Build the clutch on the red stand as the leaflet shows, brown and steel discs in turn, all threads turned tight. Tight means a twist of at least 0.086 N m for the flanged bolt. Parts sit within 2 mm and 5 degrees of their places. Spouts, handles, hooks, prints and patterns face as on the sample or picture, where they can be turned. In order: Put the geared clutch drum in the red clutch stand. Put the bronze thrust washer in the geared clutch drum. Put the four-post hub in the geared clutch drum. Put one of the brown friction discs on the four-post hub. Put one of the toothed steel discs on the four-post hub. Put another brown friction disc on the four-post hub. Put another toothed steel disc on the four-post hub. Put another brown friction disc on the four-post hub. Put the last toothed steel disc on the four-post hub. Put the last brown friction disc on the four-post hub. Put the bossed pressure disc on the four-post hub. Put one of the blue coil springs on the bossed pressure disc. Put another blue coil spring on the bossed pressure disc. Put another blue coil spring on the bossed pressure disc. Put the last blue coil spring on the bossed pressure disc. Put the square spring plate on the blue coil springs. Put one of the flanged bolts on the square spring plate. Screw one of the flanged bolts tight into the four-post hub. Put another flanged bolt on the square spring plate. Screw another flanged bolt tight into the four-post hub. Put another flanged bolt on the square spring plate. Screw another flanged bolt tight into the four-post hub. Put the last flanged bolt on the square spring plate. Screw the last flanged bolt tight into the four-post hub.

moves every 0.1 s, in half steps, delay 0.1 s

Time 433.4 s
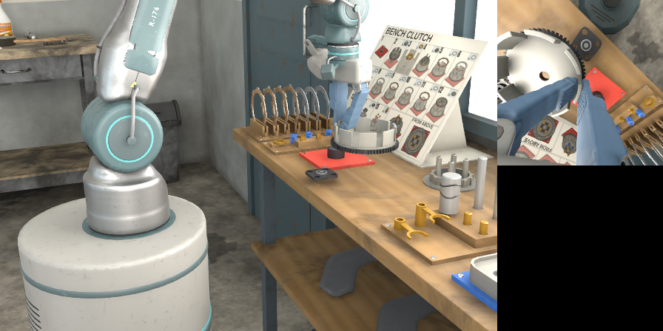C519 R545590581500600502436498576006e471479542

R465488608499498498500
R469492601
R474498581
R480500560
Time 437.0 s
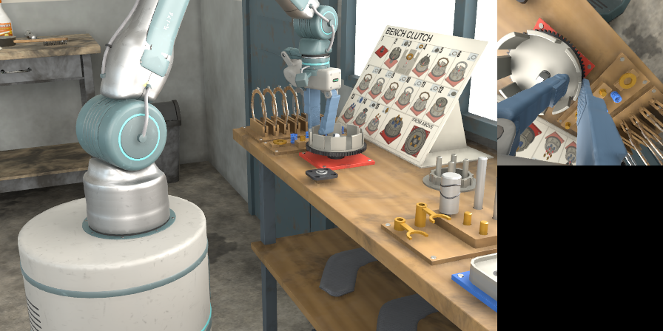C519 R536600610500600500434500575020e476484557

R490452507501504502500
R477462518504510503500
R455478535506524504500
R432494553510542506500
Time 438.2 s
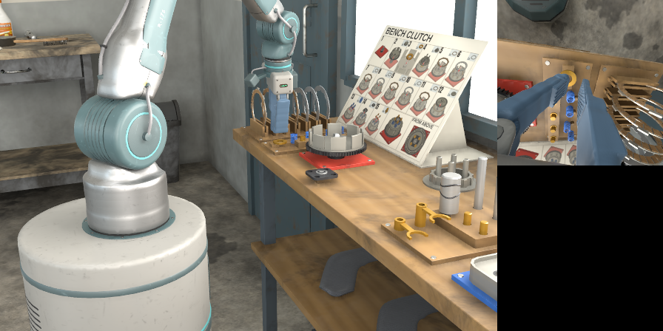C519 R515604628499599514482486597020e468483560

hold
R498496496500500500525
hold
hold
hold
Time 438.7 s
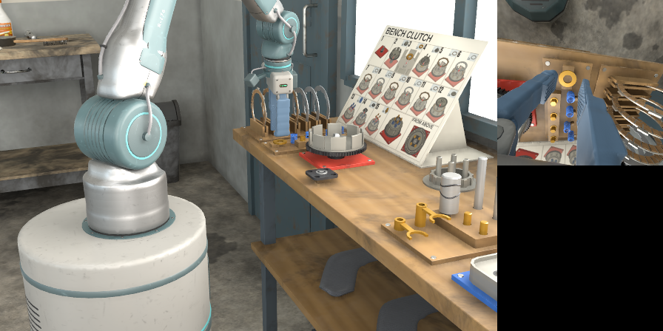C519 R515604628499599514482486597045e468483560

R501506497
R501518497
R501528497
R501528497500498500500
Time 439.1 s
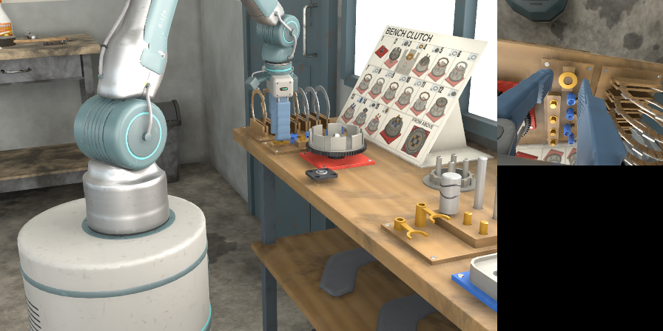C519 R515607628498599514482486597045e469484561

R500520496
R498512492
R500506491
hold
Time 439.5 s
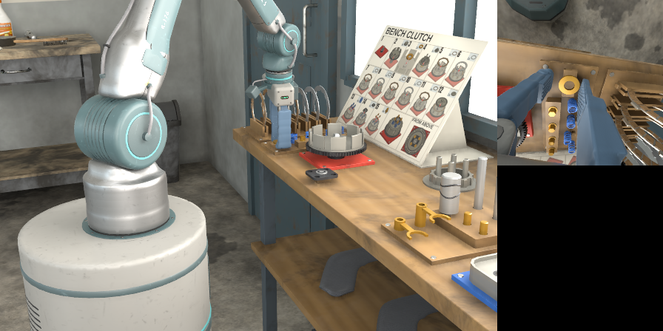C519 R515611627498599514481486597045e471485563

hold
hold
R497496499500500500460
R499496498500500500460
R499498498500500500460
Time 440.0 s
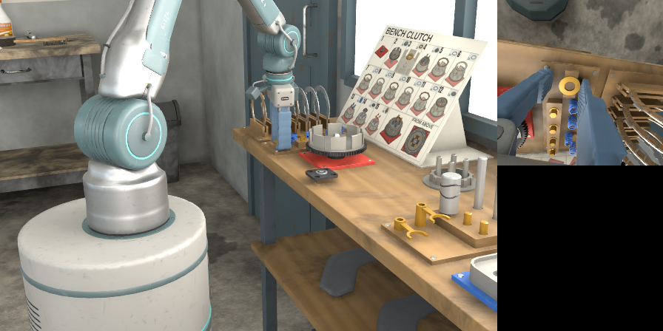C519 R515611627498599514481486597034e471485563

R499498498500500500467
hold
hold
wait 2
R504474494500498500500
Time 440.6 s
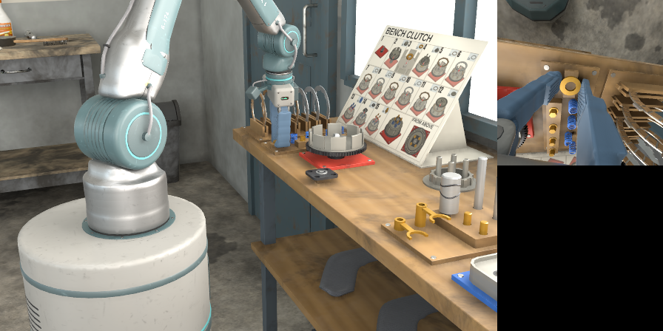C519 R515611627498599514481486597032e471485563

R510448489500494500500
R525424474500486500500
R545416459500478500500
R565424442500472500500
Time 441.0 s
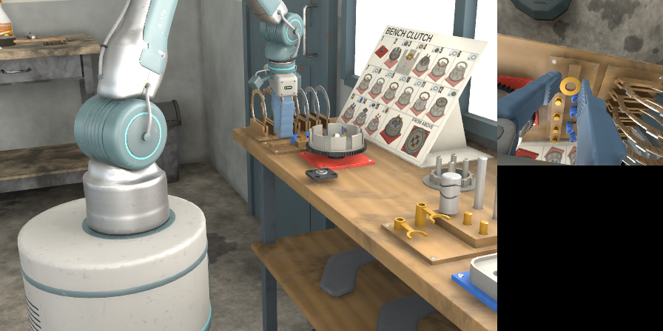C519 R519600624497599514474486596032e468481556

R578440432500468500500
R584462426500468500500
R583478427499470498500
R569494436497478499500
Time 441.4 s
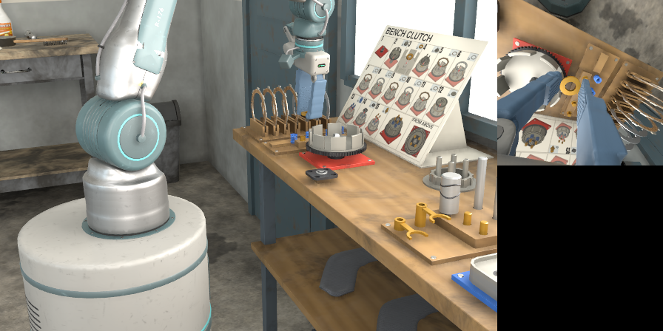C519 R535589610494599514454485588032e473481549

R552504451497486499500
R530514470497492499500
R515516486
R503510496
